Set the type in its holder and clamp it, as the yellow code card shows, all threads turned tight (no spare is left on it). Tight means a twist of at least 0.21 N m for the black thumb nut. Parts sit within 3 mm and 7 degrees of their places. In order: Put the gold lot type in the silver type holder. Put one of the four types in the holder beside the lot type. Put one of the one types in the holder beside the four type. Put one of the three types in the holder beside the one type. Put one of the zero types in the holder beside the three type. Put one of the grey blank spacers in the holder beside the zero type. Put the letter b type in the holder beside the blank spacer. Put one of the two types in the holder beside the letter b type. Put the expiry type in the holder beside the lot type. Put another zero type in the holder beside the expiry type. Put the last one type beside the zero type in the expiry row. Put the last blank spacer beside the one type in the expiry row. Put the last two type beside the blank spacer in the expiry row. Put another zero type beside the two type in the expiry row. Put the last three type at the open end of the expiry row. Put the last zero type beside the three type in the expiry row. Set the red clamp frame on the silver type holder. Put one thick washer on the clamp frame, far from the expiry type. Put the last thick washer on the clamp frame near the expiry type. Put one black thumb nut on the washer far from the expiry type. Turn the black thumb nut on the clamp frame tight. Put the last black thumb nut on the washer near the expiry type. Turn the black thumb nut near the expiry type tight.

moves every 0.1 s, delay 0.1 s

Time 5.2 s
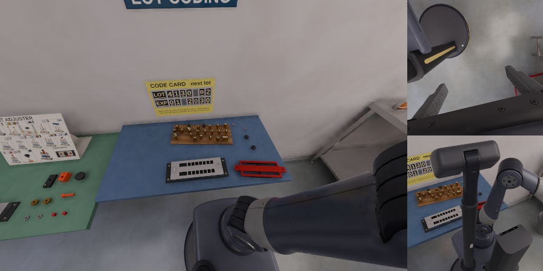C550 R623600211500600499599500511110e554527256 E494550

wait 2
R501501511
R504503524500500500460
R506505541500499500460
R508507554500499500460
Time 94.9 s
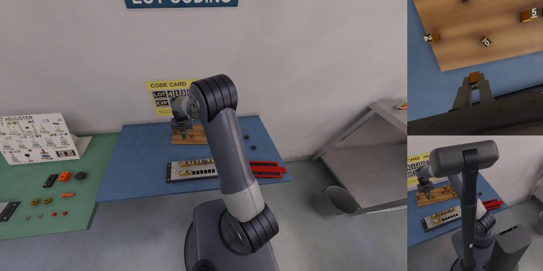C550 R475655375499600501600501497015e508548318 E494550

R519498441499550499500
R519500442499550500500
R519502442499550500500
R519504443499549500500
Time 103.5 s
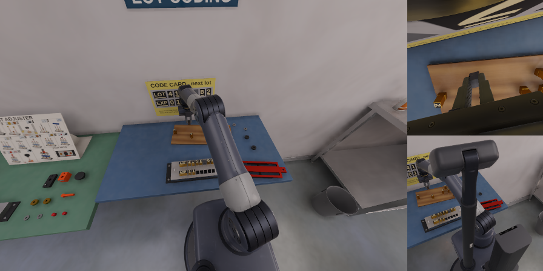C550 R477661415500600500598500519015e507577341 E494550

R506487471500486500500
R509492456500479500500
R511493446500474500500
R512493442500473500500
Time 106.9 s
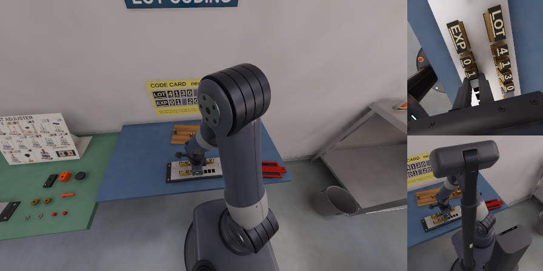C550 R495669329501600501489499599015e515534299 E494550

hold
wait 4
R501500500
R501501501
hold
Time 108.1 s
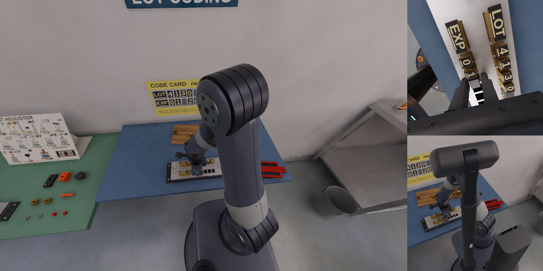C550 R495669329502600501489499599024e515535299 E494550

R499479503500502501500
R496481509500506501506
R488487523500516500500
R480492537500526500500
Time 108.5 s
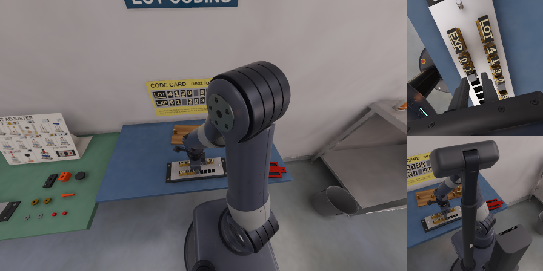C550 R493661332501600501496499600029e519531294 E494550

R475495547500532501500
R473495551500535501500
R472496553500536500500
R472497552501536500500
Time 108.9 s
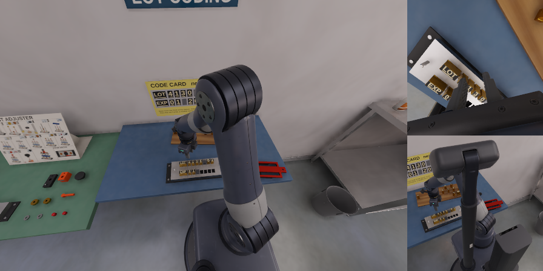C550 R482658352501600500543499590030e514536303 E494550

R472499552501537501500
R472500552501536501500
R472502552500536501500
R472503552500536501500
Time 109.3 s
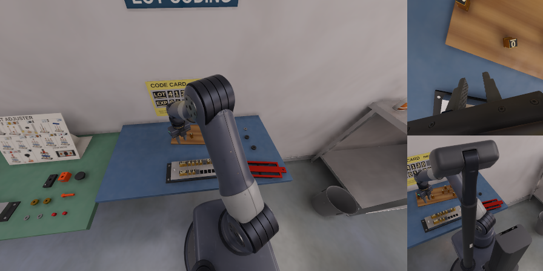C550 R469658374501600500584499555030e506547316 E494550

R473504551501536500500
R474504548501534500500
R480503537501526501500
R487502525501517501500
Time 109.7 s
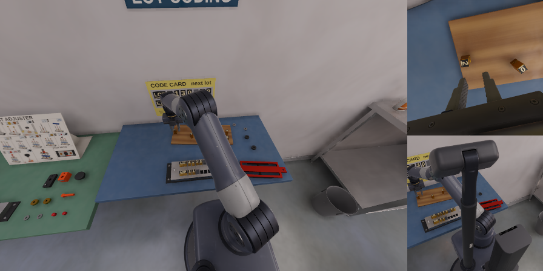C550 R458660396501600500600499506030e499565329 E494550

R494500512501509501500
hold
hold
hold
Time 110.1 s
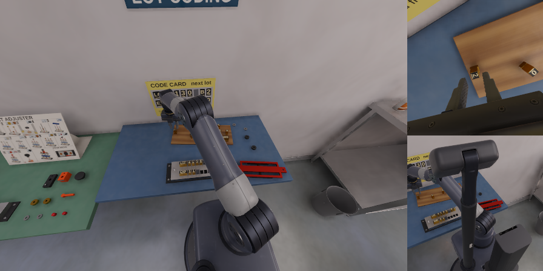C550 R455661400500600500600500494030e497572333 E494550

hold
R501499500500500500500
R500506500
R501518500500499500500
R501522499500498500500
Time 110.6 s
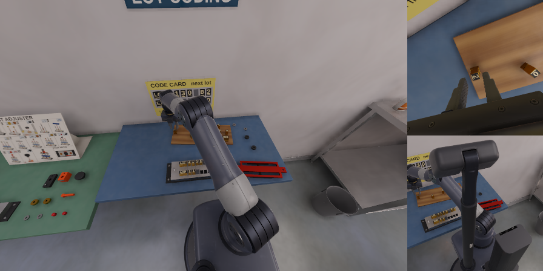C550 R455663401500600500600500494030e496573334 E494550

R501517499
R501510499
R501503499
hold
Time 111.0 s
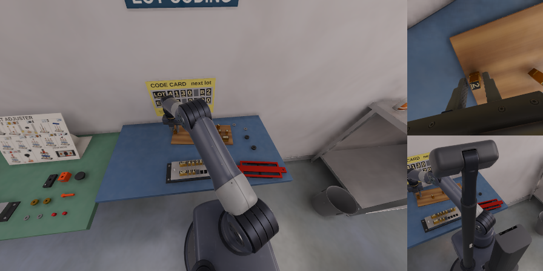C550 R455670401500600500600500496030e495576335 E494550

R501499499
R501499500500500500470
hold
R501499499
hold
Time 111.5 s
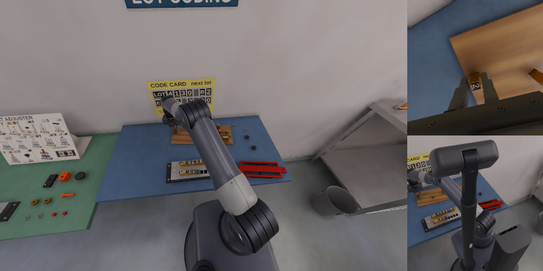C550 R455670401500600500600500496021e495577335 E494550

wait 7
R501498499
hold
hold
R501499499
R501497499
R501489499
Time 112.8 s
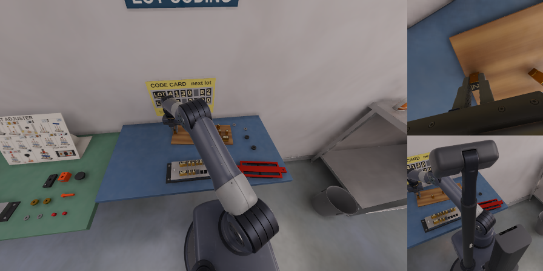C550 R455670401500600500600500496015e495576335 E494550

R501480499
R501473499
R503471497500498500500
R510477486501490500500
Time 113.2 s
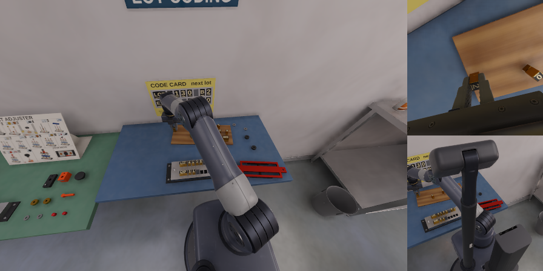C550 R455663400500600500600500496015e496573334 E494550

R518487472500481500500
R527491457500472500500
R532492449500466500500
R535493444500462500500
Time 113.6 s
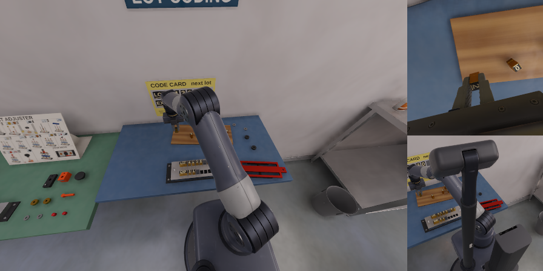C550 R462657390500600501598500522015e501559325 E494550

R536495443499461499500
R536497444499462499500
R535498444499462500500
R536500443499462500500
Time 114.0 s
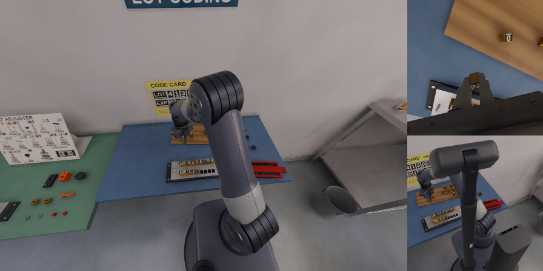C550 R477655366500600501570499572015e511542311 E494550

R536502444499462499500
R535504445500462499500
R534504447500464500500
R527503457499471500500
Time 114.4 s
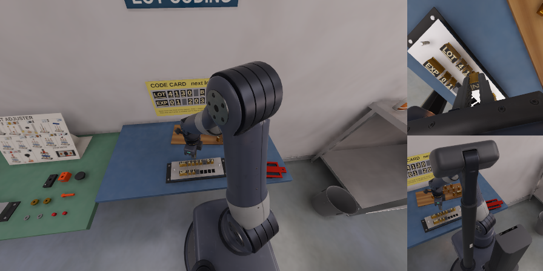C550 R492656342500600501520499598015e520532296 E494550

R518502472499480499500
R509501487499490499500
hold
R501500500
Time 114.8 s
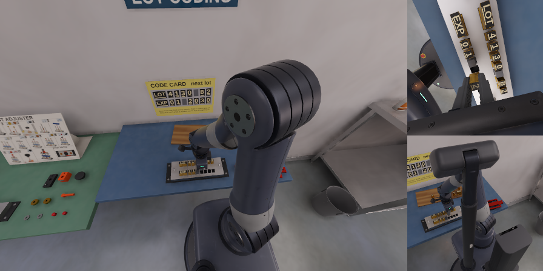C550 R500657329501600501488500599015e524529289 E494550

hold
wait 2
R500500500
hold
hold
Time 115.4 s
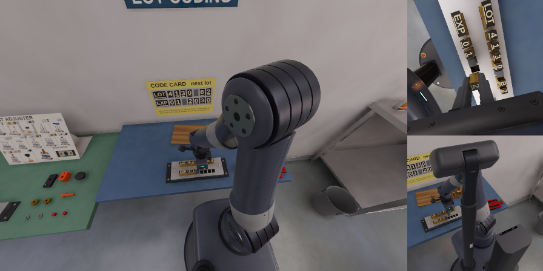C550 R500657329501600500488500599015e524529289 E494550

hold
R501510500
R500520499501500501500
R500520499
R501514500
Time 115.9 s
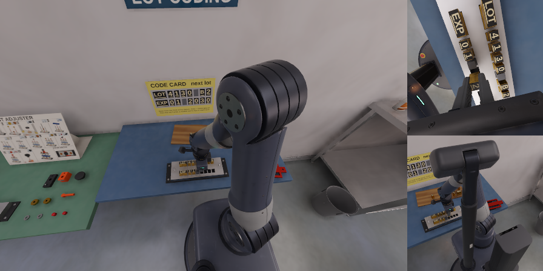C550 R500660329501600500488500599015e522530293 E494550

R501509500
R501507500
R501508499
R501509500
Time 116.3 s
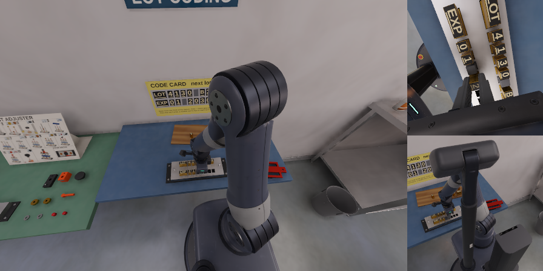C550 R500667329500600501488499599015e519533297 E494550

hold
R501501500
hold
hold
R501500499500500500510
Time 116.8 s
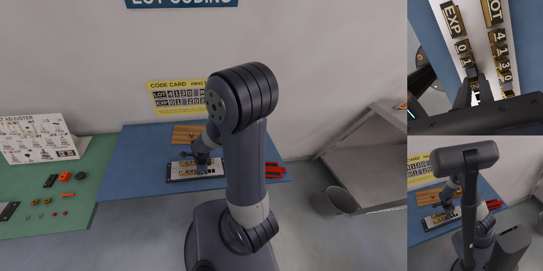C550 R500669329500600501488499599015e518534299 E494550

R501500499500500500509
hold
hold
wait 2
R500491500
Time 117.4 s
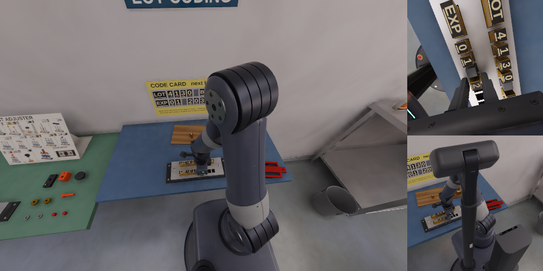C550 R500669329500600501488499599024e518534299 E494550

R501482501500501500500
R502479504500503500500
R502482510500506500506
R504487526500516500500
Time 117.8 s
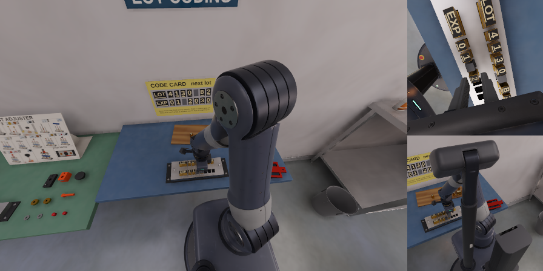C550 R500664330500600501490499600024e521531294 E494550

R508492542500527500500
R510495554500534500500
R511495558500537500500
R511496559500538500500
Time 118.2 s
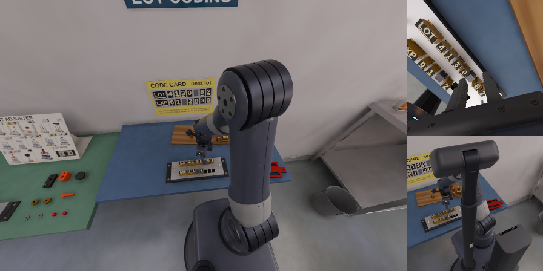C550 R503659349500600500532499595030e523533300 E494550

R511497559500539500500
R511499559501538500500
R511500559501538500500
R511502559500538500500
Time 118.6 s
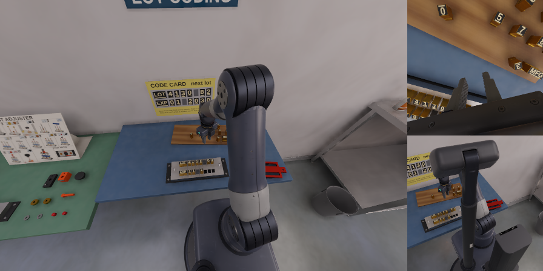C550 R508658375500600500579500562030e524540314 E494550

R511503559500538500500
R511505557501537500500
R510505555501536500500
R508504543501528500500
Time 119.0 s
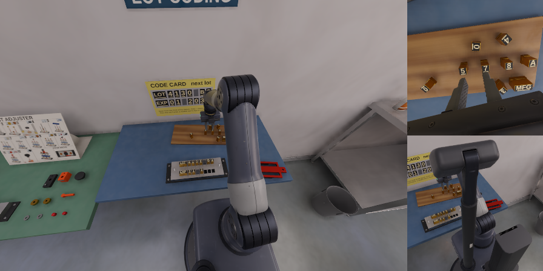C550 R512660401500600500600500509030e525553330 E494550

R506502528501518500500
R503500513501509500500
hold
hold
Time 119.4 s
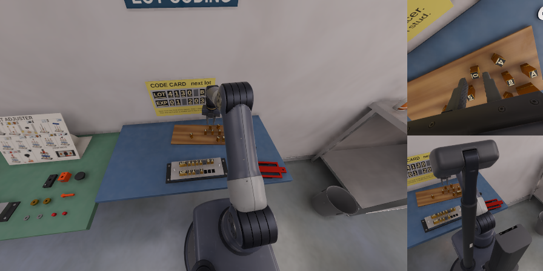C550 R514661411500600500599500485030e526562338 E494550

R500499499500500500500
hold
R500507499500501500500
R501519499500502500500
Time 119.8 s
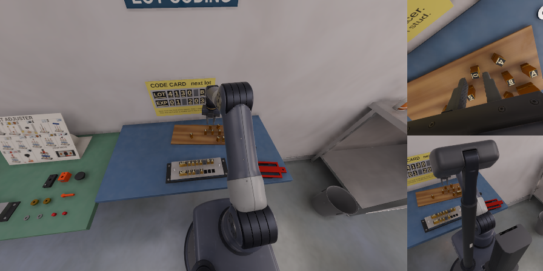C550 R514661411500600500599500485030e526562338 E494550

R501523499500502500500
R501517500
R500509499
R500504499
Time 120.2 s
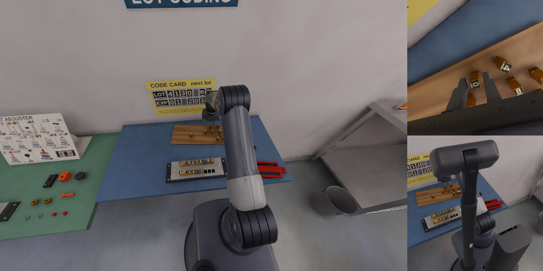C550 R514669411500600500598500483030e526566341 E494550

hold
hold
R501499499500500500470
hold
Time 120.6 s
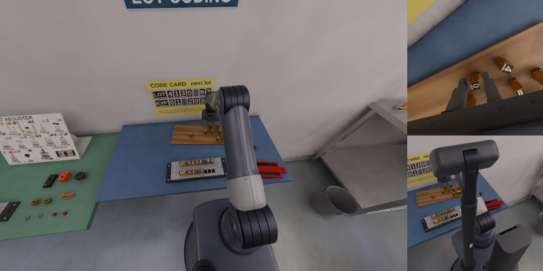C550 R514670411500600500598500483030e526567341 E494550

hold
hold
hold
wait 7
R500489499
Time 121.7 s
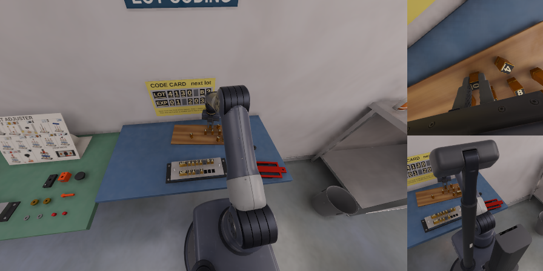C550 R514670411500600500598500483015e526567341 E494550

R500479499
R500472499
R500471496500498500500
R499478484501490500500
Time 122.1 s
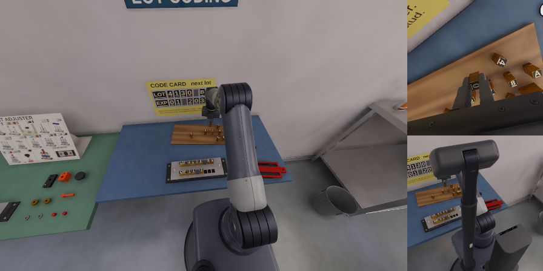C550 R514663411500600500598500483015e526563339 E494550

R498487468500480500500
R495492452500469500500
R493493442500462500500
R493493436500459500500
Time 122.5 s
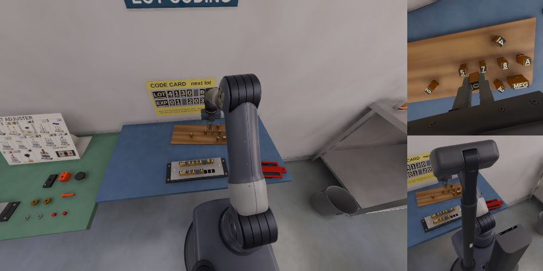C550 R512656395500600501598500519015e526552329 E494550

R494494437499459500500
R494497436499459500500
R494498435500459500500
R494500436500459500500
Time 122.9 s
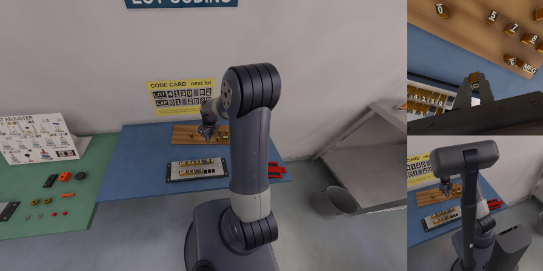C550 R510655372500600501574499567015e526539312 E494550

R493502436499458500500
R493504438499459500500
R494504441499461500500
R496503454499470500500
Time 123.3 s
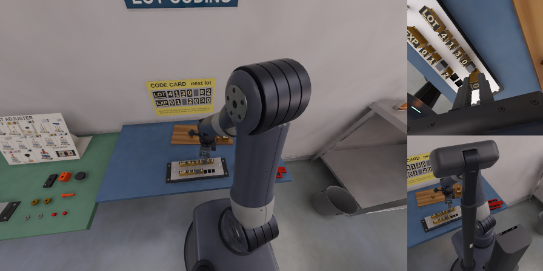C550 R506656341500600501514499599015e526531296 E494550

R498502469499480500500
R499501485500490500500
R500500495500497500500
R501500500
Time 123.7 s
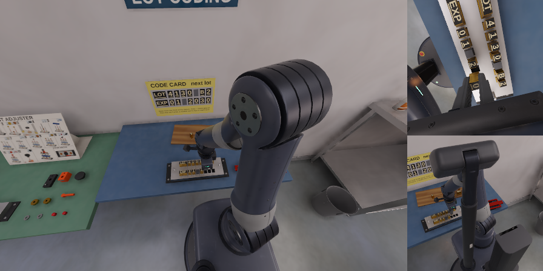C550 R505657330500600501488499599015e527528288 E494550

hold
hold
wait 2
R500500501
hold
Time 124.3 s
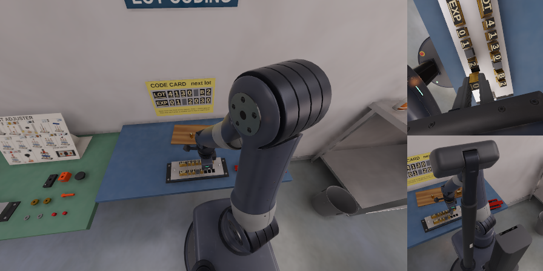C550 R505657330500600501488500599015e527528288 E494550

hold
hold
R501510499
R501520499
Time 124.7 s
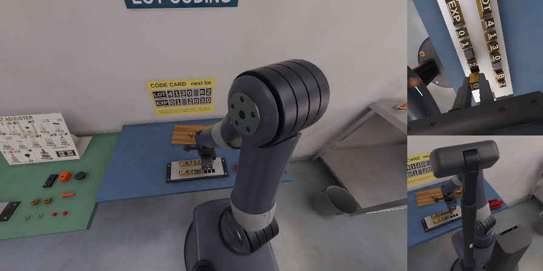C550 R505658330500600501488499599015e526529289 E494550

R501520499
R501513500501501500500
R501509500
R500508500
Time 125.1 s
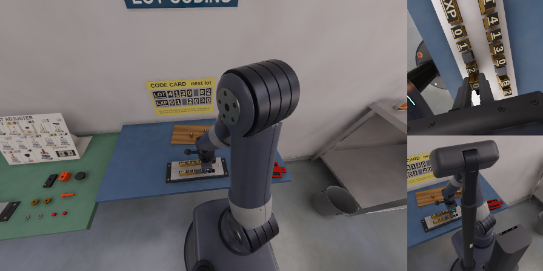C550 R505666330501600501489499599015e523531296 E494550

R500508500
R501508500
R501505500
hold
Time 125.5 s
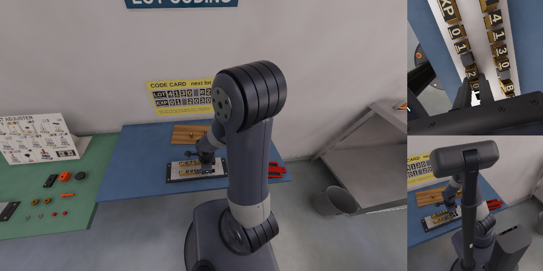C550 R505669330501600501489499599015e521533299 E494550

hold
R501501500500500500510
R501501500500500500509
hold
hold
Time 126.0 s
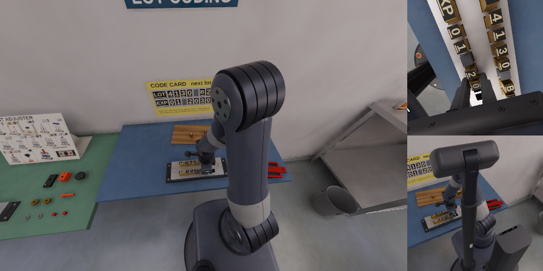C550 R505669330501600501489499599021e520534300 E494550

hold
hold
R500490499
R500482500
R502479502500503501500
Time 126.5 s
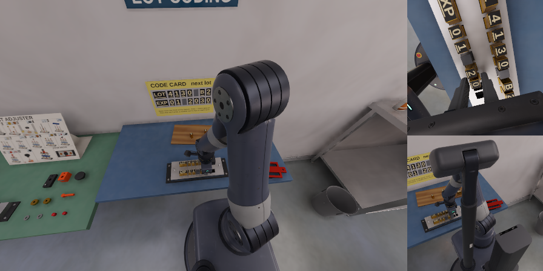C550 R505667330501600501489499599024e521533298 E494550

R504481506500509501506
R507487517500523500500
R511492528499537500500
R514495536499546500500
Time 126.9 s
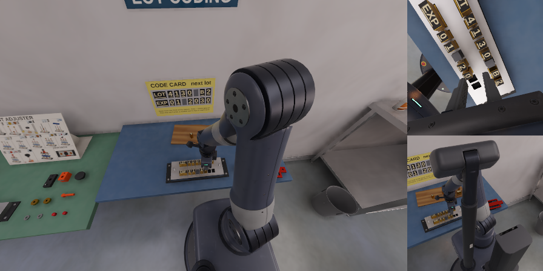C550 R507660335500600501514499599030e525530293 E494550

R515495539500550500500
R515496539500552500500
R515497539500553500500
R516499540500553500500
